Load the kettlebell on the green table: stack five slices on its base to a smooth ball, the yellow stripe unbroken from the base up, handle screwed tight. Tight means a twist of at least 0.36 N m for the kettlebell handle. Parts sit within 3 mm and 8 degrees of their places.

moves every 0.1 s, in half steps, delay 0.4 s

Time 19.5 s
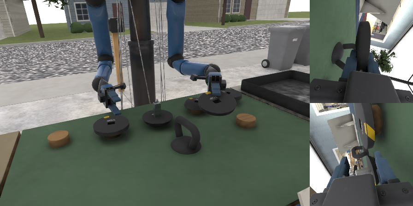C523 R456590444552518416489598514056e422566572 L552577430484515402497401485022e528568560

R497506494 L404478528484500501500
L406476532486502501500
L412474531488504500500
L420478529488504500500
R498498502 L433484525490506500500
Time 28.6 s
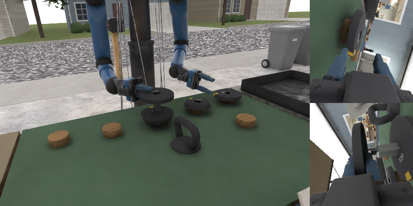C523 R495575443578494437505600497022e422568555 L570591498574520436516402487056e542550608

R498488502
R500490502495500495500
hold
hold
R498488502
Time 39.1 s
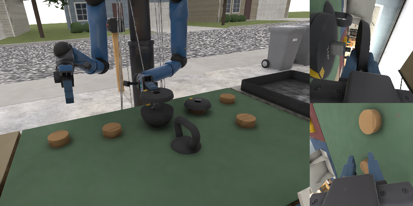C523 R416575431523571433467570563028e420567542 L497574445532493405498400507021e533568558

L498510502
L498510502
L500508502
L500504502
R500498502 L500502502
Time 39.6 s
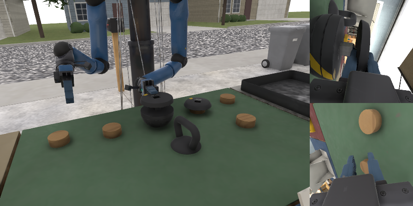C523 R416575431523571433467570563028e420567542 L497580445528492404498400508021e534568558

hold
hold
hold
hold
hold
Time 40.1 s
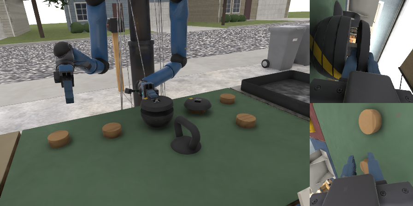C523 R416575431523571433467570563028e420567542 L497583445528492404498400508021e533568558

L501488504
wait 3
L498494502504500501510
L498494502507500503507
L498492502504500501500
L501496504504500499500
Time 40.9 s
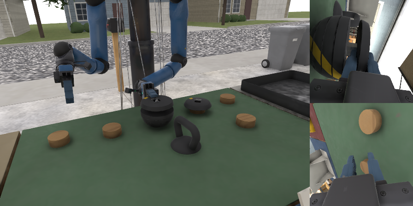C523 R416575431523571433467570563028e420567541 L497583446528492404498400508021e534568558

L501494504502500500500
L499494506502500500500
L495496519
L492498534498500500507
L488502545500500500500
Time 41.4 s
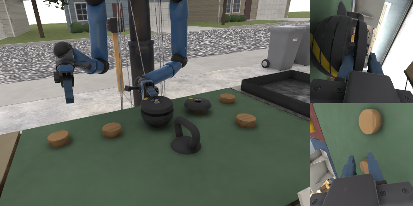C523 R416575431523571433467570563028e420567541 L497583445529500404500400500031e534568558

L487508549500500500526
L487504551500502500500
L493498548500504500500
L513502561502508502500
L541510578509514502500
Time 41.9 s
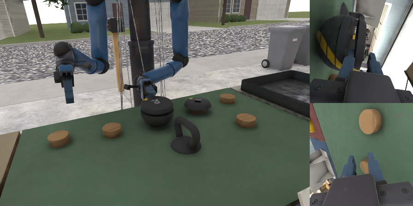C523 R416575431523571433467570563028e420567541 L495584452529501404500400499030e536567560

L573512586514514499500
L593516584517510495500
L599522573520506496500
R504498499500500500500 L596520545518502501500
R499504492 L592522534518496501500
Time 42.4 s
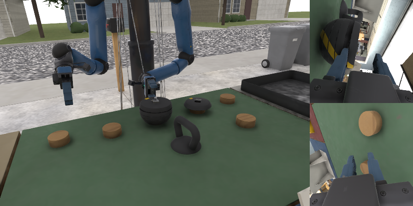C523 R415576430523571433467570563028e420567541 L499582461519499402502400502054e546566567

L588524532516490501500
L581522531513486504500
L572520527509484504500
L553520512505484503500
L533520500502488502500
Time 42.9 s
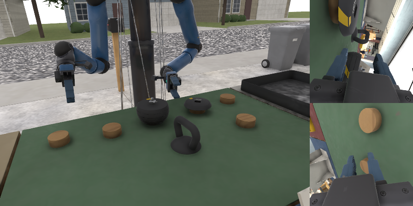C523 R417575431523571433467570563028e420567542 L526587477517514402501401486056e562554592

L515512495
L503504495502498500500
L500500498
hold
L501498504500502500511
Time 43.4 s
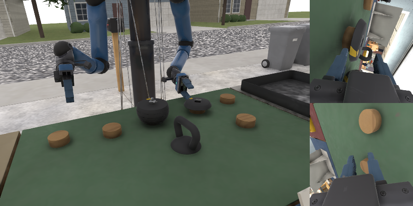C523 R416575432523570433467571563028e420567541 L540592481528521406506402480056e551550605

L496486509498506500500
L490468510498510502500
L481450495494516503500
L475436474489518504500
L469436445484522503500
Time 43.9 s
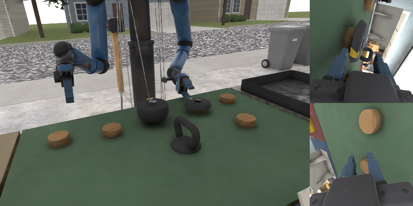C523 R416575432523570433467571563028e420567541 L540592481527521406506402480056e550550605

L465442423482524499500
L469450410481526497500
L474454407483528495500
L483456412486528490500
L493458418487530486500
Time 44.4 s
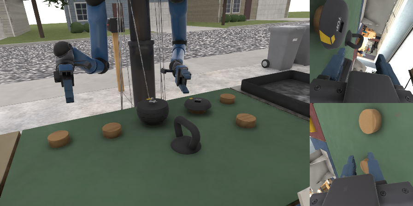C523 R416575432523570433467571563028e420567541 L534577474511512401506401489067e541549609

L504464426489530484500
L514468436492528481500
L525472447496528478500
L535480459498528478500
L547496481502526479500
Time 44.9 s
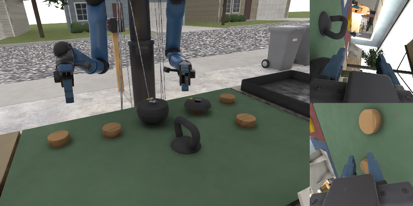C523 R416575431523570433467571563028e420567541 L529565449484498401496400503067e527561589

L554514506508524480500
L554532539515522483500
L551544564518520486500
L545548575519518490500
L540548580519514494500
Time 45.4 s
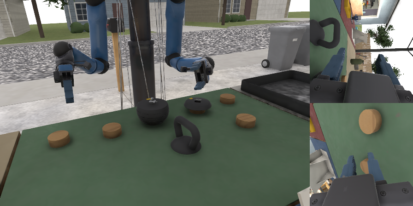C523 R416575431523570433467571563028e420567541 L538561439459502409477403508067e526567565

L534550583520510498500
L530552582521510502500
L522556575520514508500
L516558562521518512500
L508552541519520513500
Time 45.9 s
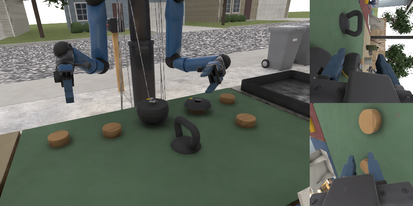C523 R416575432523570433467571563028e420567541 L552573458446521418468405497067e526567560

L500540522515518513500
L496528509510514510500
L496518503505510507500
L498508502
L498502502
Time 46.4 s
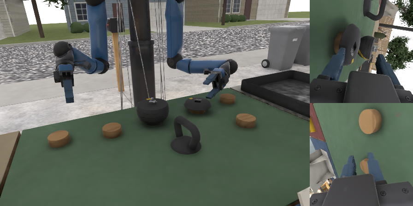C523 R416575432523570433467571563028e420567541 L557588474433528432475404484067e528568557

L498500500502500500500
hold
L500500500
hold
hold
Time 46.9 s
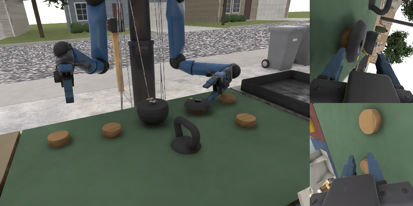C523 R416575431523570433467571563028e420567541 L556591475427528437479404482067e532568554

L500502500
L500504498
L500504498
hold
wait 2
L488504490
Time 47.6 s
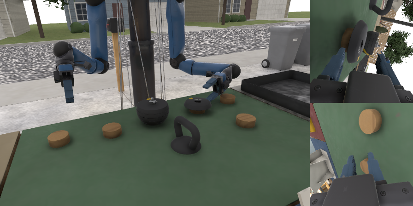C523 R416575432523570433467571563028e420567541 L556592475427528437479404482067e532568554

L478510480
L474510479
L476508480500500500460
L486502488500500500460
L498496498500500500460
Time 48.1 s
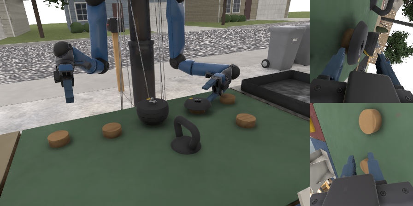C523 R416575432523570433467571563028e420567541 L555593473427528437479404482067e532568554

L504492501
L502492502498500500460
L500492500498500500466
L500496500500500500500
hold
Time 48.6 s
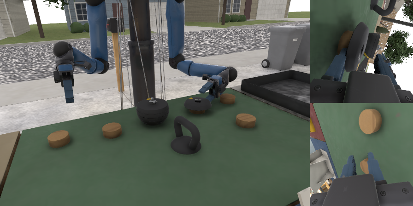C523 R416575431523570433467571563028e420567541 L551594470427528437479404481052e531568555

L500498502500500500492
L500498502500500500492
L503498504
L512494512
L523490522
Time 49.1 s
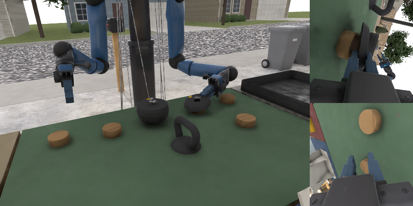C523 R416575431523570433467571563028e420567541 L551593470427528437479404482016e531568555

L520490519
L510496508500500498540
L502504502500500498540
L502510500502500500540
L500514500502500500540
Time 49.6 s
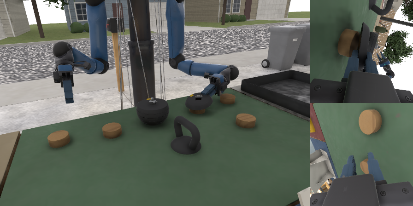C523 R416575431523571433467570563028e420567541 L553592473427527437480404482016e531568555

L498516498502500498540
R500500500 L493510493502500498532
L486504488
L481504487
L486504488500500500460
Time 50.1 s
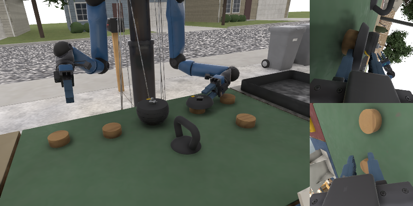C523 R416575431523570433467571563028e420567541 L554594473427527437480404482043e532568554

L493498493500500500460
L498490498500500500460
L500486500
L502486500500500500460
L502488500500500500460
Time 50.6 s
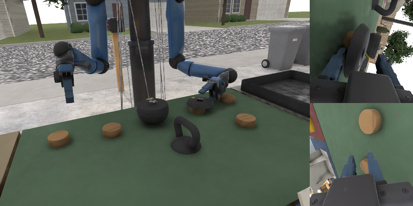C523 R416575432523570433467571563028e420567541 L550596470427528437479404482067e531568555

L500494500500500500460
L498498500500500500471
hold
hold
L500498502
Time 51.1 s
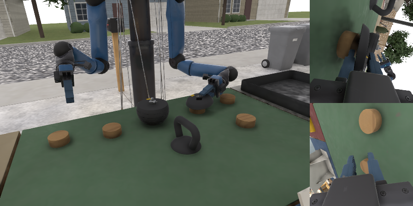C523 R416575431523570433467571563028e420567541 L551593470427528437479404482028e531568555

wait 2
L500486498500496500500
L495474493498494500500
L486464482496496503500
L476458472495496505500
L462454458489496508500
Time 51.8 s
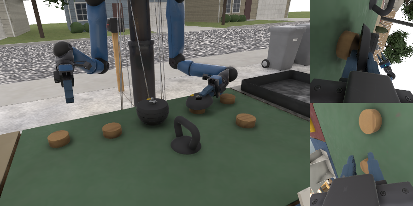C523 R416575431523570433467570563028e420567541 L550593470427527437479404482021e531568555

L448450451488498512500
L437452449487498515500
L429456448484498513500
L422460454485498515500
L417462459485498517500
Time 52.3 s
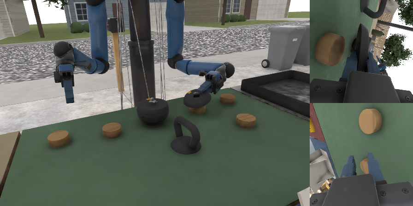C523 R416575431523571433467570563028e420567541 L545585463430525433482403483021e528568557

L411468470485500515500
L409472481487500515500
L415476494486502513500
L423484504488504510500
L437494512490502510500
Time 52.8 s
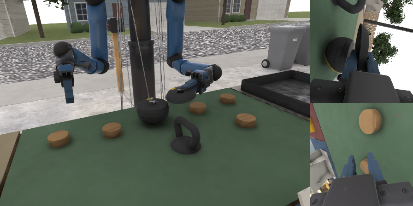C523 R416575431523571433467570563028e420567541 L524575448430509430493400493021e528568560

L452500517491502508500
L470506514
L485506509495500505500
L495502505
hold
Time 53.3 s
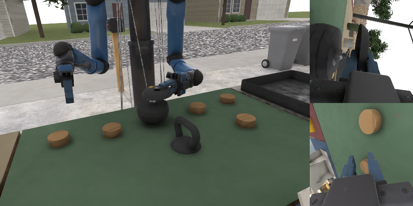C523 R416575431523571433467570563028e420567541 L502572446429496430503400503021e529567565

hold
hold
hold
hold
L500488502
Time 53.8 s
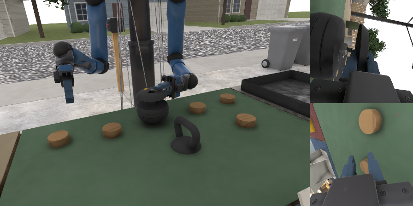C523 R416575431523571433467570563028e420567541 L498575448429494430504400504021e529567567

hold
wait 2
L498502502497496505500
L499514504497492505500
L499516504
L499510504498500500500
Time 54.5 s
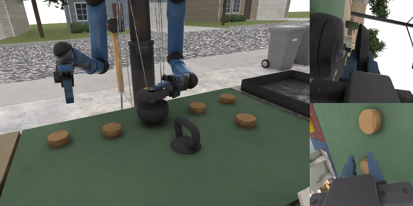C523 R416575431523571433467570563028e420567541 L498574448429494430504400504021e529567567

L500506502502500498500
L500504500505500495500
L498500500507500493500
L498498500505500493500
L498496502502500498500
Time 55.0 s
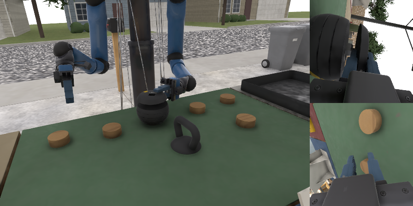C523 R416575431523571433467570563028e420567541 L498579448431494428504400504021e529567569

hold
hold
L500492502496502503510
L500490502497502505507
L500486502495500505500
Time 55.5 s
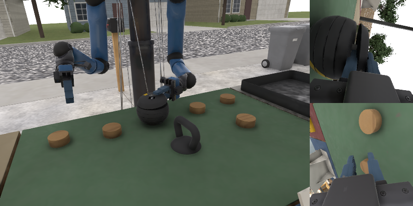C523 R416575431523571433467570563028e420567541 L498581448431505427497400496021e529567569

L498484502
L498488502495500505500
L501492504
L508496511
L516498517
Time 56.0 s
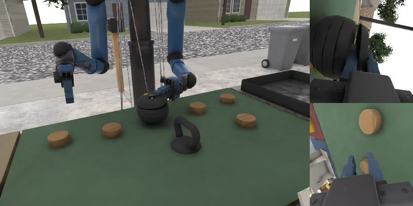C523 R416575431523571433467570563028e420567541 L498580448431504428498400497024e529567569

L521502525
L524504528
L526506530
L526502528
L523498524
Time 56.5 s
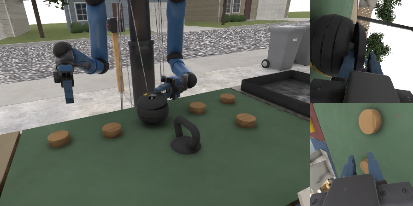C523 R416575431523571433467570563028e420567541 L499579450431501428499400499030e529566570

L518498521
L508500513
hold
L500502498500500500500
hold
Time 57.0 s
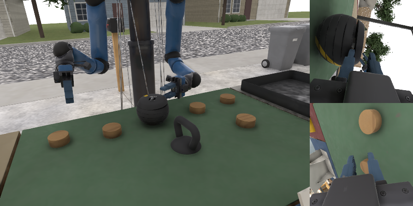C523 R416575431523571433467570563028e420567541 L506580456431501428500400499028e525565575

R500498500 L500498500
R500490500e500492498 L500490502e500492502
R500474502e500476498 L500476502e500476500
R500460502e500462498 L500462500e500464500
R500452500e499458496 L500452500e500458502
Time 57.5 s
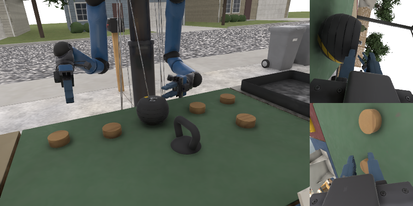C523 R416575431523570433467571563028e420567541 L507580458431501428500400500028e525565575

R500450500e499458494 L498450500e500458502
R500454500e499460496 L500456500e500460502
R500460500e500460498 L500460500e500462500
R500460500e500460500 L500460500e500460500
R500462500e500460500 L500460500e500460500
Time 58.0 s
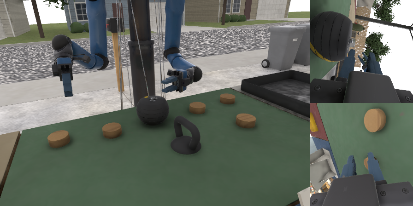C523 R416567432523570433467571563028e420560541 L507572458431500428500400500028e525558575

R500468500e500460502 L500466500e500460500
R500480500e501468506 L500480500e500468498
hold
hold
L500498500
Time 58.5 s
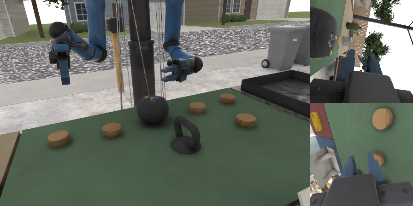C523 R416555431523571433467570563028e420549541 L507560458431501428500400500028e525547576

hold
hold
L509496492499498496526
L519496480499498492500
L525502461499500486500
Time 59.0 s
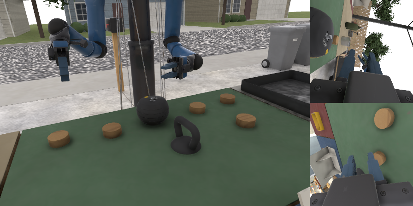C523 R416553431523570433467571563028e420545541 L507558458431501428500400500028e525543575

L528508442503502481500
L531516429505504475500
L532522423509506470500
L530524421511506470500
L527524426513506471500
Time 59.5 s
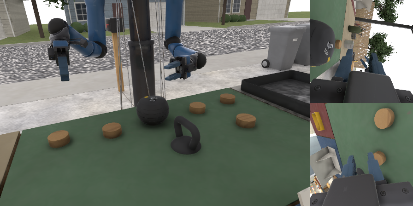C523 R416552432523570433467571563028e420545541 L511558452431506427492400500044e526544571

L525524428515506471500
L525526430517506470500
L525526430519504472500
L525528430520504474500
L524530432522504476500
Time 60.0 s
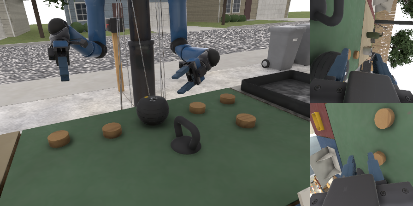C523 R416553431523570433467571563028e420545541 L519565430432531433465407493054e533545547

L520532435525502479500
L515530448524502485500
L511524461521502490500
L504518479517502493500
L498514490511502496500
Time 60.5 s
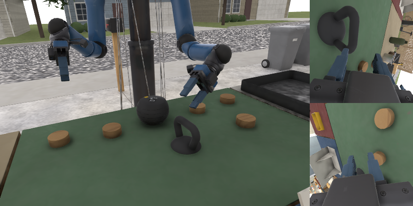C523 R416552431523570433467571563028e420545541 L526573410440558445443421478054e540539522

hold
hold
hold
hold
L502500500
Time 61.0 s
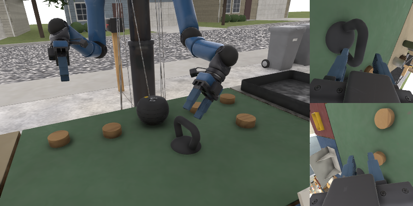C523 R416553431523570433467571563028e420545541 L527579403444570457437429468054e542530506

L502502498
L502502498
hold
hold
L493510495
L484520489
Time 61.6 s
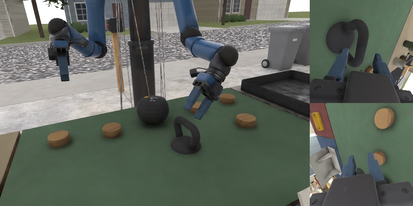C523 R416553431523570433467571563028e420545541 L527580402444570456437430468054e542530505

L477526484
L476530482
L479524484
L484518489
L493508495
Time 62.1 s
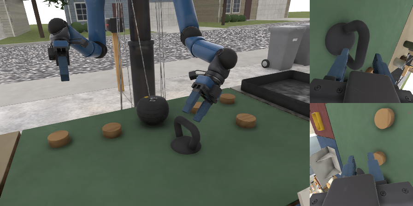C523 R416552432523570433467571563028e420545541 L526582401444570456437429468054e542529504

hold
hold
L500500500500500500460
L500500500500500500460
L500500500500500500460
